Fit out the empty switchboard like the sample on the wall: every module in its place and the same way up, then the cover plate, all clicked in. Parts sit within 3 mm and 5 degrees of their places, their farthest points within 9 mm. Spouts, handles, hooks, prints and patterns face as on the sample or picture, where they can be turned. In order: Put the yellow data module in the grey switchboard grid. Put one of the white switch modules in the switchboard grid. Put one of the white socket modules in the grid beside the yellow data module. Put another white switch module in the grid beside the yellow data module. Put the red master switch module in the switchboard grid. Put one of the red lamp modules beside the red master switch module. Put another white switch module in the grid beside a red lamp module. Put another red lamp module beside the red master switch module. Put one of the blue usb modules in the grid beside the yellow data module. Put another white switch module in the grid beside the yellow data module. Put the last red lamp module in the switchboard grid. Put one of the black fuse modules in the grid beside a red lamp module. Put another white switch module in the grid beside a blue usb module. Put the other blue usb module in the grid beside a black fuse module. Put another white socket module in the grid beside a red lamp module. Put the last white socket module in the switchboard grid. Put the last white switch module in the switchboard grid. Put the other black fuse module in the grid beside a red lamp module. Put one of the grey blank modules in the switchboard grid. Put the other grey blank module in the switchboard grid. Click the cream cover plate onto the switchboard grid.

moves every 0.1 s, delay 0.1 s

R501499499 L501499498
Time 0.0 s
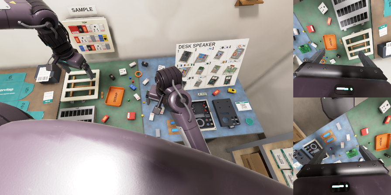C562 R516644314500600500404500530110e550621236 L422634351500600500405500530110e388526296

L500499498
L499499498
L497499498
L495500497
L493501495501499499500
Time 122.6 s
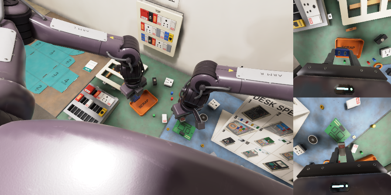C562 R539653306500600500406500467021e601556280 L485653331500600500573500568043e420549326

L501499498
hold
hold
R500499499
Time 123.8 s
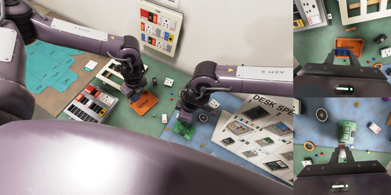C562 R540653306500600500474500403021e600551282 L486653331500600500573500568043e420549326

R500499499500449500500e494486505
R500499499500449500500
R500500499500449500500
R500500498500449500500e493486504
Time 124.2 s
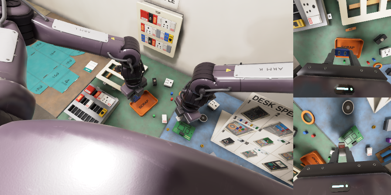C562 R539654306501600500550500413021e598545284 L486654331500600500573500568043e421550326

R501499498500449500500
R500499499500449500500
R500499499500449500500e496495502
R501499499500449500500
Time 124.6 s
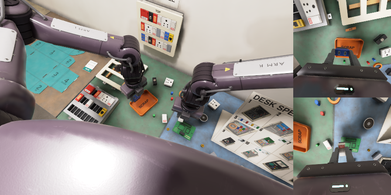C562 R539653306500600500593500464021e594539285 L486653331500600500573499568043e420549326

R500499498500449501500e502501499
R500499499500449501500
R501500499500449500500e500502500
R500500499500448500500
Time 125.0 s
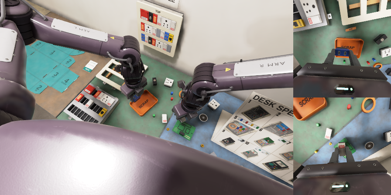C562 R539653306500600500588500548021e594538285 L486653331500600500573500568043e420550326

R500499498500449500500e500502500
R500499499500449500500e501501500
R501500499500449500500e501503500
R500499499500448500500e498500501
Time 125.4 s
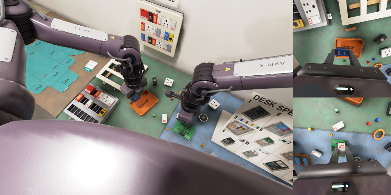C562 R539653306500600500537500593021e594538285 L486653331500600500573499568043e420549326

R500499499500449500500e500503500
R500499499500449500500
R500500499500455500500
R500499499500466500500
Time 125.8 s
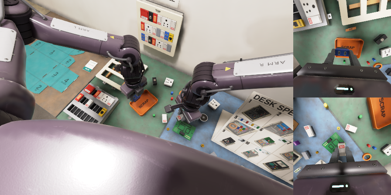C562 R539653306500600500453500588021e594537285 L486653331500600500573500568043e420549326

R501499498500480500500
R501499498500492500500
hold
R500500499
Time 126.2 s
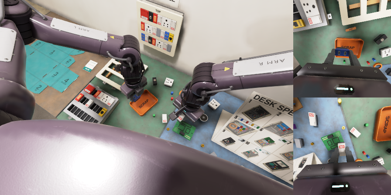C562 R540653306500600500432500574021e592534286 L486653331500600500573499568043e420549326

hold
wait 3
R501499498
hold
hold
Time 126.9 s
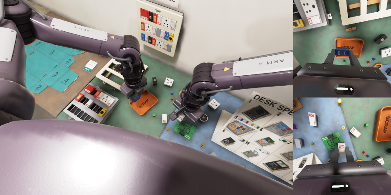C562 R539653305500600500433500574021e592534286 L486653331500600500573500568043e420549326

hold
B500502501
R500500499501499500500 B500509505
B500520511
R497499500500500500500 B500531517
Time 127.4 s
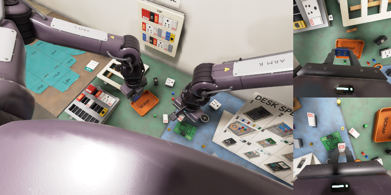C562 R539653306500600501432499573021e592534286 L485653331500600500573500568043e420549327

B500539522
B500546526
B499552529
B499556531
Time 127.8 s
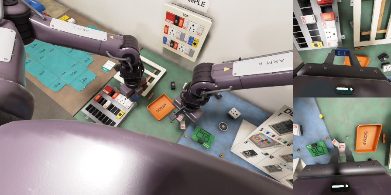C563 R539653306500600500432500573021e595534284 L485653331500600500573500568043e424549326

B499557532
B499556532
B499555531
B499551529
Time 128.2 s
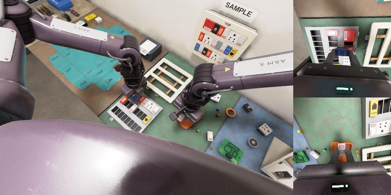C563 R540653305500600500432500573021e596534283 L486653331500600500573499568043e425549326

B499545525
B499537521
B500529516
B500519511
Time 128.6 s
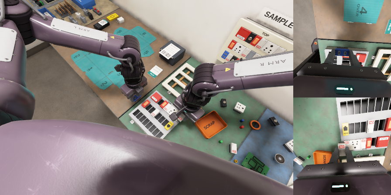C563 R540653305500600500432500573021e596534284 L487653331501600500573499568043e424549326

B500509505
hold
hold
hold
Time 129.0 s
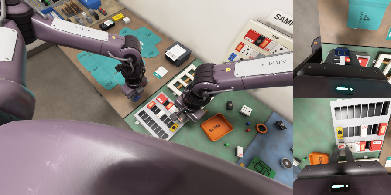C563 R540653305500600500432500573021e593534285 L487653331500600500573500568043e421549326

hold
hold
hold
hold
